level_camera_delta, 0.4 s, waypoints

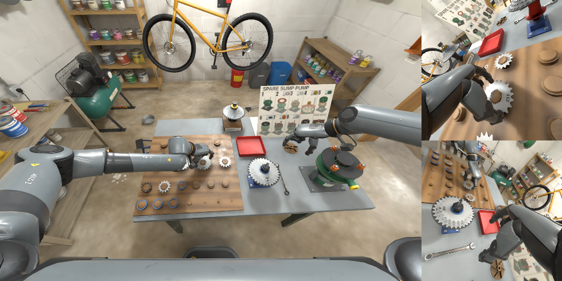R 357 499 377, 1 100 0, -80 1 61, 50, tips 16 1 124, 28 91 125, 6 44 75, -13 40 66. L -40 664 415, -1 100 1, -77 0 -64, 45, tips 16 -4 122, 27 -88 121, 6 -44 71, -13 -40 62. Base. Head 0 50. Camera 707, 0 77 64, 100 0 0

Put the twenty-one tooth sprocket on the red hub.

R500500500500500500499t500501500i500500500m500500500r500500500 L498496500500500500485t502484498i499516498m500500495r500499496 B500500500 E500500
